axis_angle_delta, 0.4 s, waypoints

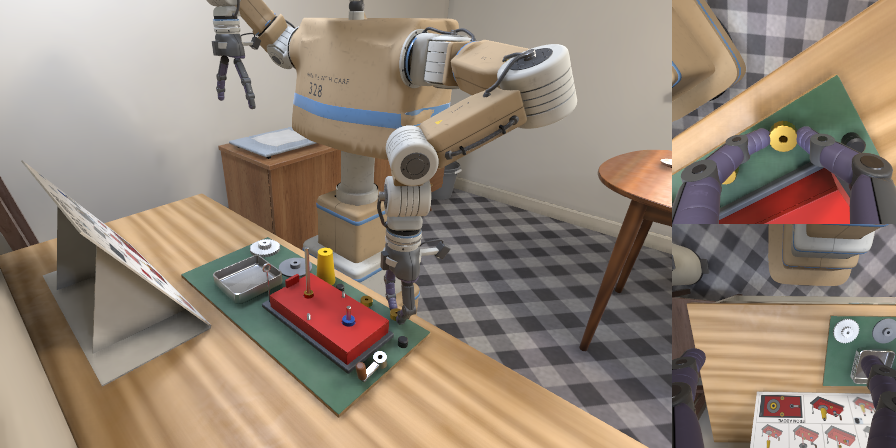R 288 -152 338, 0 0 -100, 0 100 0, 126, tips 0 -74 146, 0 74 147. L 321 418 31, -1 0 -100, 48 88 0, 20, tips 0 18 146, 0 -18 147. Base. Camera 801 765 522, -60 -65 -47, -73 68 0

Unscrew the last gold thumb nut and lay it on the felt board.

right position: 0.0 0.0 0.0; rotation: -0.85 -0.53 -0.02 0.1; index: 0.0 0.0 0.0
left position: 0.0 0.0 -0.5; rotation: -0.29 -0.89 0.35 0.1; gripper: 0.4; thumb: 0.0 -0.7 -0.2; index: 0.0 0.9 -0.3
base: 0.0 0.0 0.0
